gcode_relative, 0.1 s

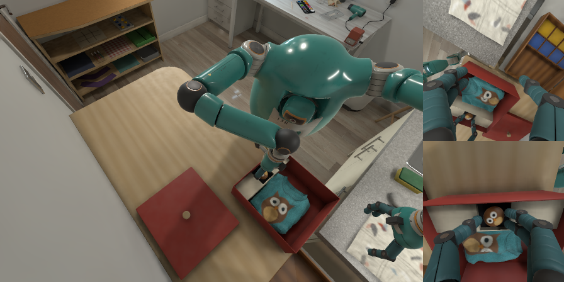R 383 -92 91, 1 -2 -100, -82 58 -2, 39, tips 0 -29 146, 12 27 147, -12 27 147. L 535 199 213, -1 1 -100, 99 -13 -1, 91, tips 0 55 145, 12 -53 147, -12 -53 147. Base. Camera 692 -230 799, -48 -11 -87, -24 97 1

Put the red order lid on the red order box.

T1 G91 G1 X0.3 Y0.9 Z4.9 A0.0 B0.0 C0.0 S39.7
T2 G91 G1 X0.0 Y0.0 Z0.0 A0.0 B0.0 C0.0 S90.7
